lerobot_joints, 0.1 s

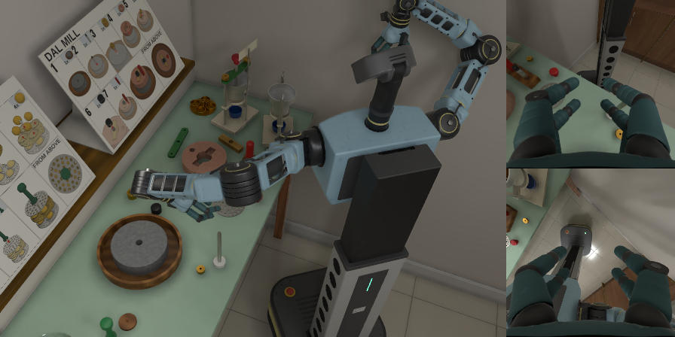R joints 131 49 -83 106 -51 115 -27, 341 -180 421, 0 0 -100, 9 -100 0, 65, tips 19 -41 131, 19 41 131, -19 40 131, -19 -41 131. L joints 59 140 -95 98 -36 109 125, 55 477 203, -6 -82 -57, -100 8 0, 31, tips 18 24 131, 19 -24 131, -19 -23 131, -19 23 131. Torso joints 732. Base. Camera -866 666 1386, 64 -22 -73, -27 -96 4
{"right_j1.pos": 130.6, "right_j2.pos": 48.5, "right_j3.pos": -83.3, "right_j4.pos": 106.1, "right_j5.pos": -50.7, "right_j6.pos": 115.1, "right_j7.pos": -26.6, "right_grip.pos": 58, "right_thumb_x.pos": 18.6, "right_thumb_y.pos": -40.5, "right_thumb_z.pos": 130.9, "right_index_x.pos": 18.6, "right_index_y.pos": 40.6, "right_index_z.pos": 130.9, "right_middle_x.pos": -18.6, "right_middle_y.pos": 40.4, "right_middle_z.pos": 130.6, "right_ring_x.pos": -18.6, "right_ring_y.pos": -40.7, "right_ring_z.pos": 130.7, "left_j1.pos": 59.4, "left_j2.pos": 140.0, "left_j3.pos": -94.8, "left_j4.pos": 98.2, "left_j5.pos": -36.4, "left_j6.pos": 109.1, "left_j7.pos": 125.4, "left_grip.pos": 28, "left_thumb_x.pos": 18.4, "left_thumb_y.pos": 24.0, "left_thumb_z.pos": 130.8, "left_index_x.pos": 18.6, "left_index_y.pos": -23.6, "left_index_z.pos": 131.2, "left_middle_x.pos": -18.6, "left_middle_y.pos": -23.4, "left_middle_z.pos": 130.8, "left_ring_x.pos": -18.6, "left_ring_y.pos": 23.5, "left_ring_z.pos": 130.7, "t1.pos": 732.1, "forward.pos": 0.0, "left.pos": 0.0, "turn_left.pos": 0.0}

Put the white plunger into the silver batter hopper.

{"right_j1.pos": 130.6, "right_j2.pos": 48.5, "right_j3.pos": -83.4, "right_j4.pos": 106.2, "right_j5.pos": -50.8, "right_j6.pos": 115.1, "right_j7.pos": -26.6, "right_grip.pos": 58, "right_thumb_x.pos": 18.6, "right_thumb_y.pos": -40.7, "right_thumb_z.pos": 130.9, "right_index_x.pos": 18.6, "right_index_y.pos": 40.8, "right_index_z.pos": 130.9, "right_middle_x.pos": -18.6, "right_middle_y.pos": 40.2, "right_middle_z.pos": 130.6, "right_ring_x.pos": -18.6, "right_ring_y.pos": -40.1, "right_ring_z.pos": 130.8, "left_j1.pos": 49.7, "left_j2.pos": 147.5, "left_j3.pos": -100.4, "left_j4.pos": 97.5, "left_j5.pos": -33.3, "left_j6.pos": 107.6, "left_j7.pos": 112.6, "left_grip.pos": 28, "left_thumb_x.pos": 18.4, "left_thumb_y.pos": 24.5, "left_thumb_z.pos": 131.0, "left_index_x.pos": 18.6, "left_index_y.pos": -23.7, "left_index_z.pos": 131.5, "left_middle_x.pos": -18.6, "left_middle_y.pos": -24.3, "left_middle_z.pos": 131.1, "left_ring_x.pos": -18.6, "left_ring_y.pos": 24.4, "left_ring_z.pos": 131.0, "t1.pos": 732.4, "forward.pos": 0.0, "left.pos": -0.1, "turn_left.pos": 0.0}
